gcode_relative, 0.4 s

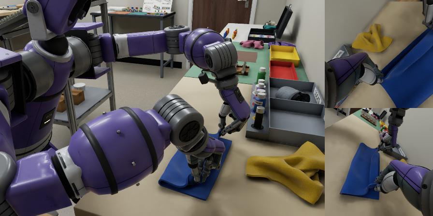R 549 -89 44, 0 1 -100, 40 92 1, 0, tips 14 39 125, 23 51 125, 6 46 125, -10 43 56. L 573 130 45, -30 14 -94, -92 20 33, 0, tips 14 -40 125, 23 -48 125, 5 -48 125, -10 -43 56. Base. Camera 629 -566 455, -30 84 -45, 94 34 0

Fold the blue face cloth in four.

T1 G91 G1 X-5.8 Y1.3 Z32.1 A-0.1 B0.4 C-0.4 S0.4
T2 G91 G1 X-8.7 Y1.8 Z27.4 A-1.1 B-2.6 C-1.2 S0.0
